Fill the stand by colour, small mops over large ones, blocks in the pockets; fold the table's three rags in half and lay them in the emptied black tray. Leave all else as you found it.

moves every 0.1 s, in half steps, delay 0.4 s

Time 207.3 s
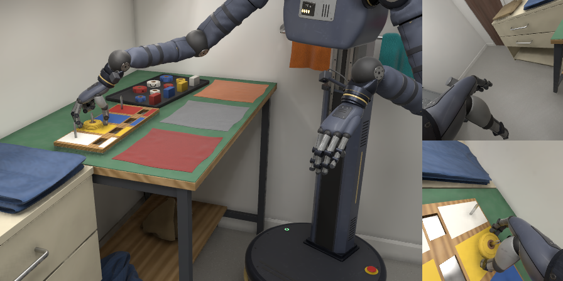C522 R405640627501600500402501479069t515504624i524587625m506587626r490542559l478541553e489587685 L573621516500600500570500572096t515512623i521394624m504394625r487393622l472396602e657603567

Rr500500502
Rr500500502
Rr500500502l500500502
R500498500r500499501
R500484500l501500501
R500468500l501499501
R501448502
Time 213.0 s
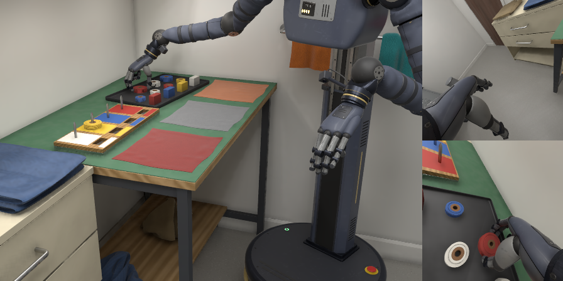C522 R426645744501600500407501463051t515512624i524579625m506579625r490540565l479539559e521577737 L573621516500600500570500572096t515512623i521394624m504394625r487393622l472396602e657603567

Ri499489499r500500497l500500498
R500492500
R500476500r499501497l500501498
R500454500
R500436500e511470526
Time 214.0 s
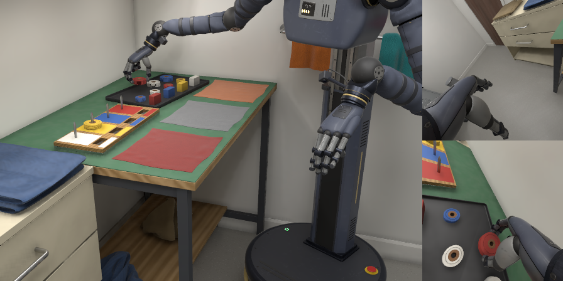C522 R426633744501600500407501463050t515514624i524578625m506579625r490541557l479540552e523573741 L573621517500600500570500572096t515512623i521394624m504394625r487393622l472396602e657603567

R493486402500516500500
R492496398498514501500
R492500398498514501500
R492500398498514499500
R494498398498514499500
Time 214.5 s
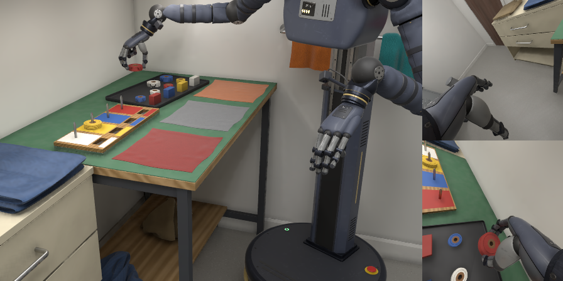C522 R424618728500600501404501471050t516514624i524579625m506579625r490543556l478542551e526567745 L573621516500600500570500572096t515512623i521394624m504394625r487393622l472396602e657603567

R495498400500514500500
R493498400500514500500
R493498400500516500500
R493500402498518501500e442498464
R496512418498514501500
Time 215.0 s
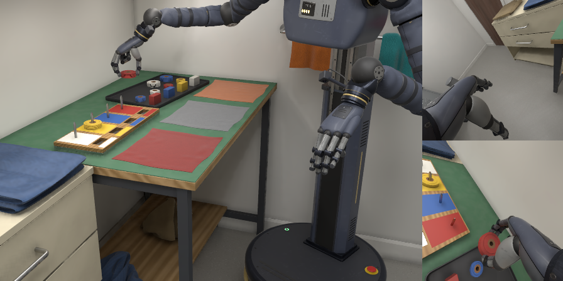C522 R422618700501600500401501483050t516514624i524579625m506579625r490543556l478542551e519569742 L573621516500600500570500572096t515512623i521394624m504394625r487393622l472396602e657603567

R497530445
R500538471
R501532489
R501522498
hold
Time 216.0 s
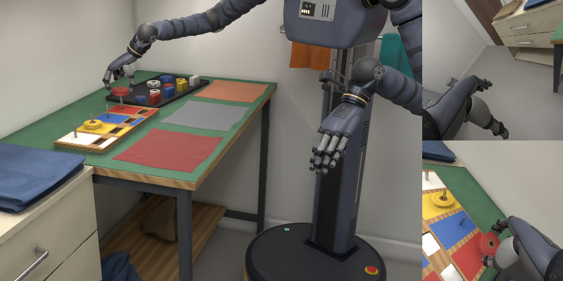C522 R420626673501600500400501497050t516514624i524579625m506579625r490543556l478542551e504573730 L573621516500600500570500572096t515512623i521394624m504394625r487393622l472396602e657603567

R500512500
R500512500
R500512500
R500514500
R500518500
R500524500
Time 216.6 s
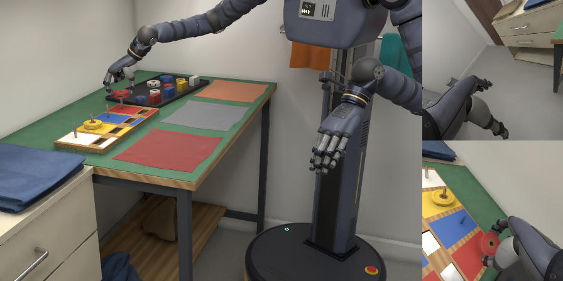C522 R420628673501600500400501497050t516514624i524579625m506579625r490543556l478542551e504574729 L573621516500600500570500572096t515512623i521394624m504394625r487393622l472396602e657603567

R500530500
R500530500
R502528499
R501522502
R500516500
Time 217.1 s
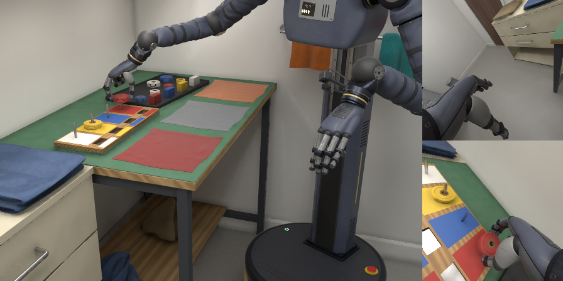C522 R420633673501600500400501497050t516514624i524579625m506579625r490543556l478542551e505576728 L573621516500600500570500572096t515512623i521394624m504394625r487393622l472396602e657603567

R500508500t501522496m499489498
hold
hold
Rt500517498i499491499m500491499
R502500499t500506500i500497500m500497500
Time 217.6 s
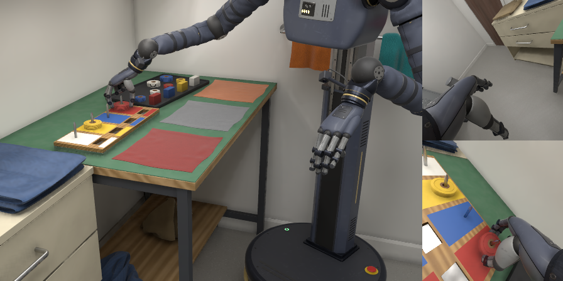C522 R420640673501600500400501497050t516514624i524579625m506579625r490543556l478542551e506579726 L573621516500600500570500572096t515512623i521394624m504394625r487393622l472396602e657603567

Rt500499500i500501500m500501500
R500500500t500498500i500502500m500502500
Rt500497500i500503500m500503500
Rt500496500i500504500m500504500
Rt500493500i500508500m500508500r500498504l500498503
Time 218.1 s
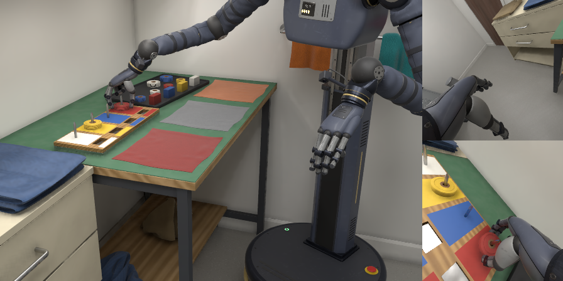C522 R420640673500600500400500497051t516513625i524579626m506579626r490543556l478542551e506579726 L573621516500600500570500572096t515512623i521394624m504394625r487393622l472396602e657603567

Rr500499504l500499503
Rt499497500r500498507l501498506
Rr500500504l501499504
Rr500500503l500500503
Rr500500502l500500502
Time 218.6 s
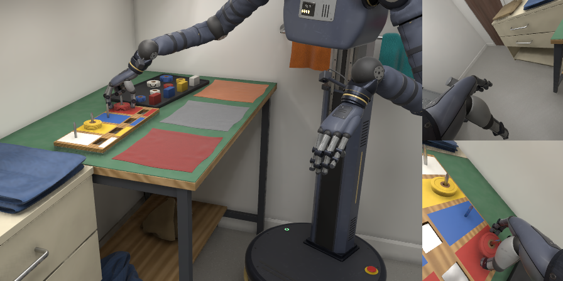C522 R420640673501600500400501497065t516506625i524587626m506587626r490542558l478541552e506579726 L573621516500600500570500572096t515512623i521394624m504394625r487393622l472396602e657603567

Rl501499502
Rr500500502l501499502
Rr500500502
R500498500r500499501
R500484500
R500466500e493480510
R500446500e488470516
R501430502
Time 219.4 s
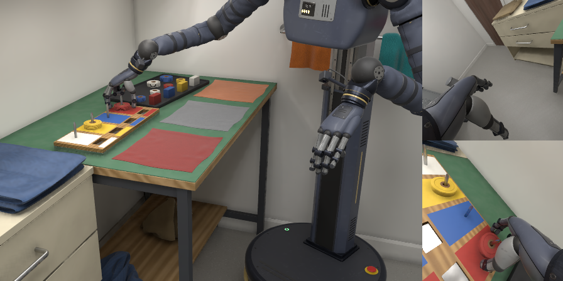C522 R420640673501600500400500497069t515504625i524589626m506589626r490541565l479539559e506579726 L573621516500600500570500572096t515512623i521394624m504394625r487393622l472396602e657603567

R503422512
R505426526502502499500
R506452538502514499500
R509480547500526500500
R512498563500530500500
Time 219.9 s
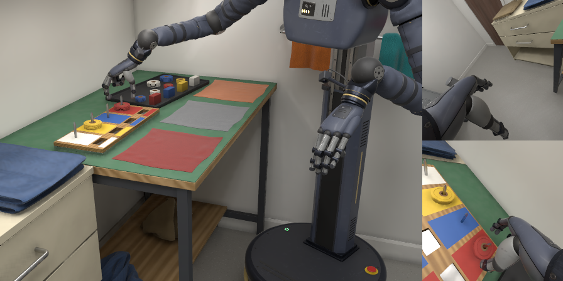C522 R420629674500600499400500497069t515504625i524589626m506589626r490540566l479539560e504574729 L573621516500600500570500572096t515512623i521394624m504394625r487393622l472396602e657603567

R513504577500532500500
R515506581499532498500
R515504581502532499500e533506516
R513504582502532499500e533504514
R515506581502530499500e532508510
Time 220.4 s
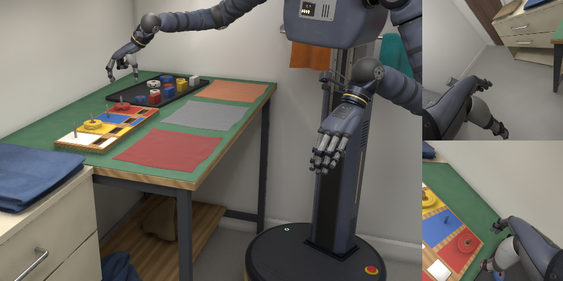C522 R423618687500600500401500516069t515504625i524589626m506589626r490540566l479539560e511572736 L573621516500600500570500572096t515512623i521394624m504394625r487393622l472396602e657603567

R515506581502530499500e531510508
R515504581500532500500e527508507
R515504581500532500500
R515504581502532499500
R515504581502532499500
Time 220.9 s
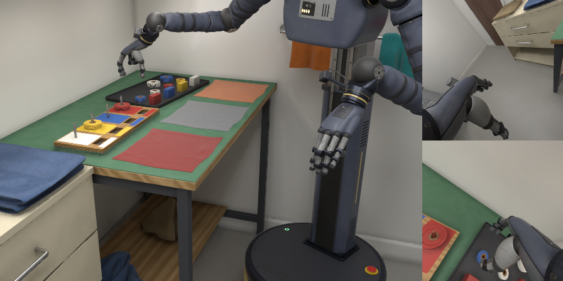C522 R426620707500600500409500541069t515504625i524589626m506589626r490540566l479539560e519574738 L573621516500600500570500572096t515512623i521394624m504394625r487393622l472396602e657603567

R513504582500532500500
R513504582500532500500e512500505
R515504581502532499500e508496506
R515504581502532499500
R514504579502532499500
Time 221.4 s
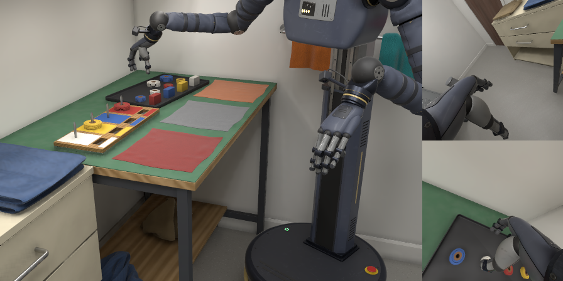C522 R431621730500600500425500566069t515504625i524589626m506589626r490540566l479539560e526577740 L573621516500600500570500572096t515512623i521394624m504394625r487393622l472396602e657603567

R512506571502530499500
R511508561500530500500
R510510549500524500500
R507518540502518499500
R505534532
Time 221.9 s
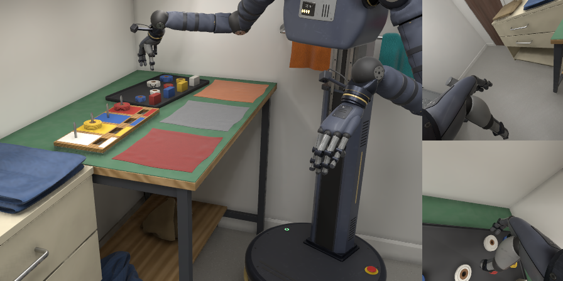C522 R435622752501600500449501586069t515504625i524589626m506589626r490540566l479539560e528577740 L573621516500600500570500572096t515512623i521394624m504394625r487393622l472396602e657603567

R505552524e503506495
R504560513501500502500e502510493
R501556504
R500548500
R500538500
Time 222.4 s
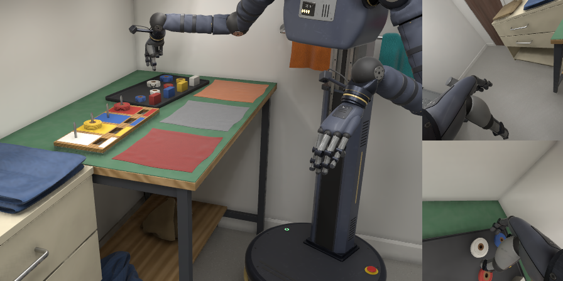C522 R437628766501600500466500594069t515504625i524589626m506589626r490540566l479539560e527578739 L573621516500600500570500572096t515512623i521394624m504394625r487393622l472396602e657603567

R500532500
R502526499
R502516499
hold
hold
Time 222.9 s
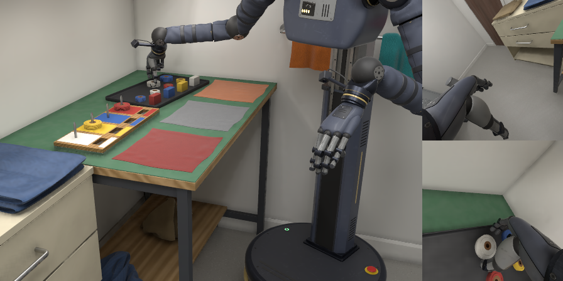C522 R437641767500600500466500594069t515504625i524589626m506589626r490540566l479539560e526581736 L573621516500600500570500572096t515512623i521394624m504394625r487393622l472396602e657603567

Rt500503500i500497500m501496500
Rt500504500i500496500m501495500
Rt500504500i500496500m500495500
Rt500504500i500496500m500495500
Rt500504500i500495500m500494500
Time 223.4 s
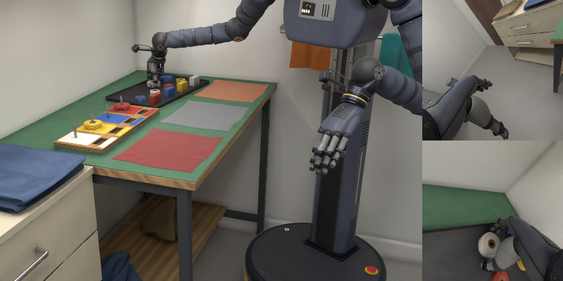C522 R437645767500600500466500594069t515504625i524589626m506589626r490540566l479539560e526582735 L573621516500600500570500572096t515512623i521394624m504394625r487393622l472396602e657603567

Rt500504500m500494500
Rt500504500i500495500m500494500
Rt500499500i500495500m500499499
Ri500495500
Rt500504500i500499500m500497499
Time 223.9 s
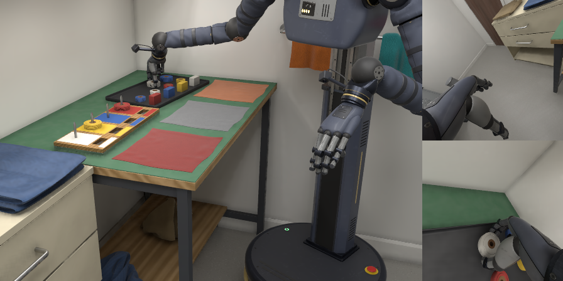C522 R437645767500600500466500594055t515510625i524582626m506580626r490540566l479539560e526582735 L573621516500600500570500572096t515512623i521394624m504394625r487393622l472396602e657603567

Rt501514499i499496499m500493499r500501498l500500498
Rt501523497i499493499m500489498r500500497
Rt501523496i499490498m500489497l501500497
Rt501524496i499489498m499487497r500500497
Rr500500497l501501497
Rr500500497
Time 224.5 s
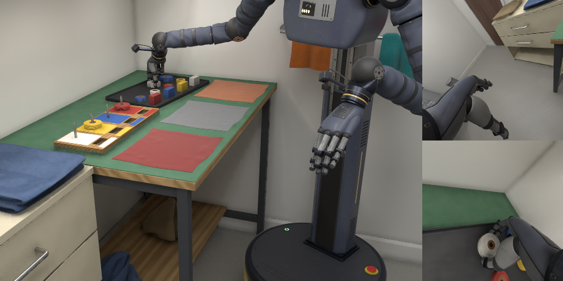C522 R437645767500600500466500594051t516511625i524578625m506577625r490541565l479539558e526582735 L573621516500600500570500572096t515512623i521394624m504394625r487393622l472396602e657603567

Rm500487497r500500497l500500498
R500496500r500500497l500500498
R500484500
R500468500
R500448500t500523496r499501499l500501499
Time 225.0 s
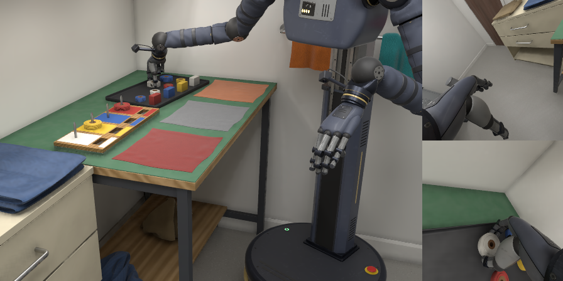C522 R437645767500600500466500594050t516512624i524577625m506577625r491540560l479540555e526582735 L573621516500600500570500572096t515512623i521394624m504394625r487393622l472396602e657603567

R499430498e504476520
R497416490e500474521
R494414479r500501499l500501499e496476516
R491432461499494498500
R487454446499488498500
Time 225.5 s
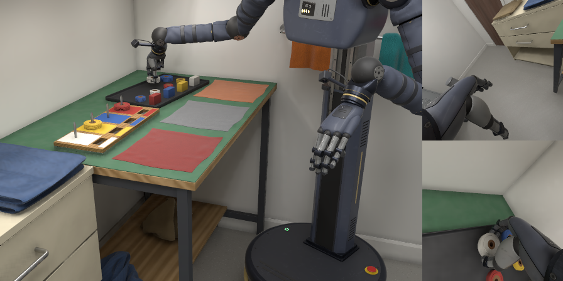C522 R437638767500600500466500594050t516512624i524577625m506577625r490540558l479540552e527581737 L573621516500600500570500572096t515512623i521394624m504394625r487393622l472396602e657603567

R484476436500480500500r500502499
R482490428500472500500
R481498416499472498500
R478498407498472501500e482498497
R477498405498472501500e478496496
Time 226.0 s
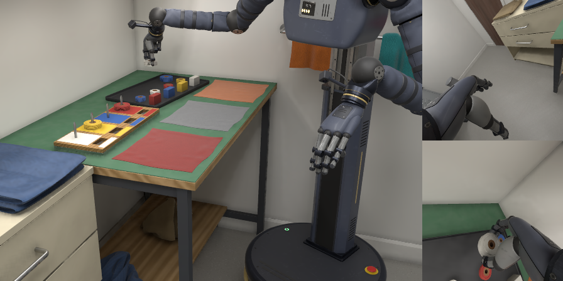C522 R435618757500600500460500592050t515512624i524577625m506577625r490542556l478542551e526576740 L573621516500600500570500572096t515512623i521394624m504394625r487393622l472396602e657603567

R479500404500472500500e475496492
R477498405500474500500e470496488
R477500405498474501500e467496486
R477498405498472501500e465494485
R479500404498472501500e462492484
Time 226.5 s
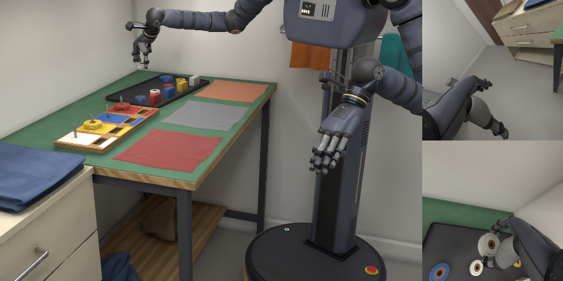C522 R430618736500600500440500580050t515512624i524577625m506577625r490543556l478542551e522576739 L573621517500600500570500572096t515512623i521394624m504394625r487393622l472396602e657603567

R477500405498472501500
R477498403499472498500
R477498403500474500500
R477498405498474501500
R477500405498472501500
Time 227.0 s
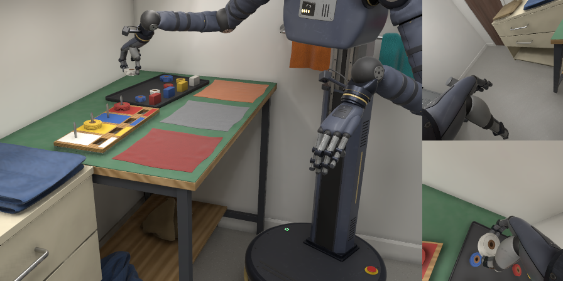C522 R423618707500600500420500560050t515512624i524577625m506577625r490543556l478542551e511574734 L573621516500600500570500572096t515512623i521394624m504394625r487393622l472396602e657603567

R477500405498472501500
R479498404498472501500
R479498404498474501500
R477500405498474501500t499523496m500487496
R477500405500472500500
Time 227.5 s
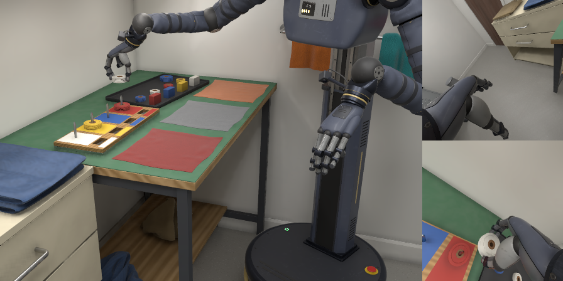C522 R417618683501600501408500540050t515512624i524577625m506577625r490543556l478542551e500572727 L573621516500600500570500572096t515512623i521394624m504394625r487393622l472396602e657603567

R479500404500472500500
R479498402498472501500
R477498403498472501500
R477498405498474501500
R477500405498474501500
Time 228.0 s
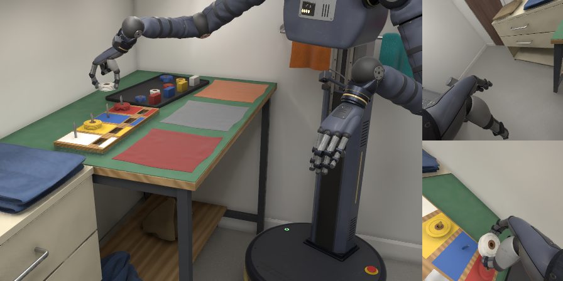C522 R410617654501600501401501512050t514512624i524577625m506577625r490543556l478542551e489577708 L573621516500600500570500572096t515512623i521394624m504394625r487393622l472396602e657603567

R477500405499472502500
R479498404501472502500t502523497i499490499
R480500408500474500500
R482502420498474501500
R485506433498476501500
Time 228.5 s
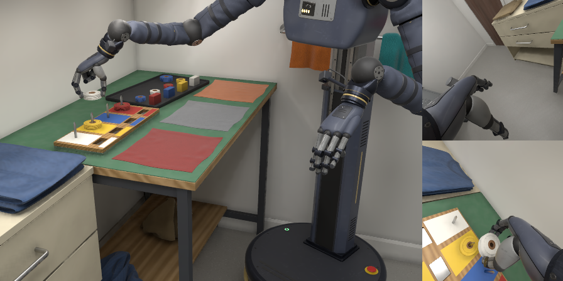C522 R404617631501600500401501489050t514512624i524577625m506577625r490543556l478542551e483578691 L573621516500600500570500572096t515512623i521394624m504394625r487393622l472396602e657603567

R489522453
R494538471498496501500
R498538486
R499526496
R501514502
